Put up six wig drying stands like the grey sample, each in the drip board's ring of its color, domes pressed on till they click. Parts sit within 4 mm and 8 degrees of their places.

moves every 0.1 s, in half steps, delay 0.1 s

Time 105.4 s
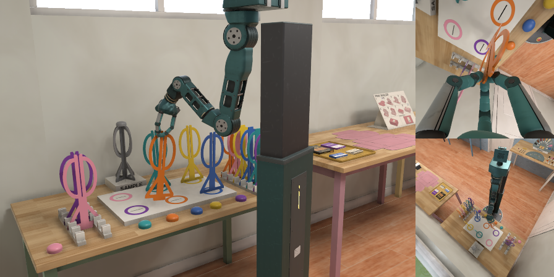C513 R446586667474595482556500417000t500489653i505503650m495503651e515570633

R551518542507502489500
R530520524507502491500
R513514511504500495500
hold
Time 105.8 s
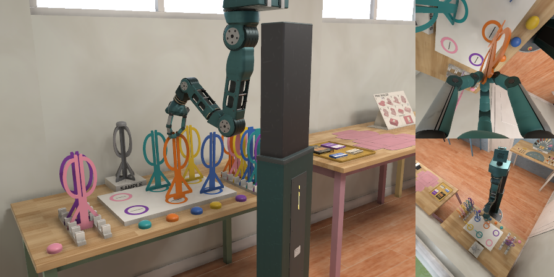C513 R453590674479597486556500417000t500489653i505503650m495503651e518570632

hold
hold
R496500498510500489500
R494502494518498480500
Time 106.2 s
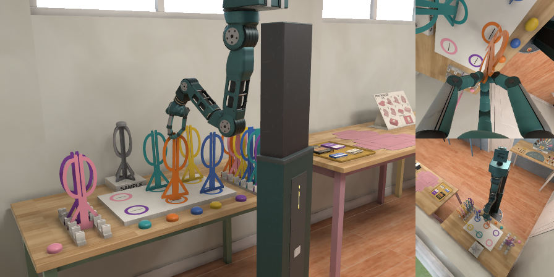C513 R453590674482598488556500417000t500489653i505503650m495503651e517570632

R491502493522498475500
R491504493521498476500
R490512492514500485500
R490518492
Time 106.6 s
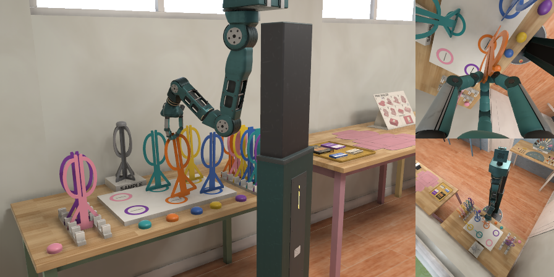C513 R452591673497600502557503418000t500489653i505503650m495503651e513570632

R488516491500500500500
R485510490
R477506488
R471506487
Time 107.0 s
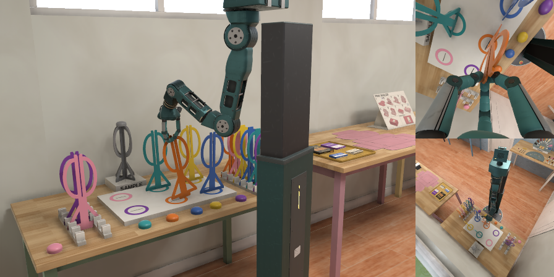C513 R449593671497600502557503418000t500489653i505503650m495503651e512570632

R467504487
R467502487
R468500486
R470500485
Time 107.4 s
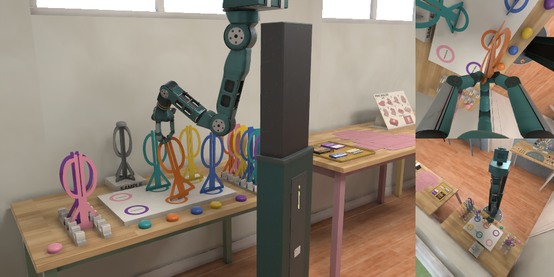C513 R442594668498600502557503418000t500489653i505503650m495503651e508569632

R471500487
R476500491499500503500
R513500511493500511500
R553498531486500520500
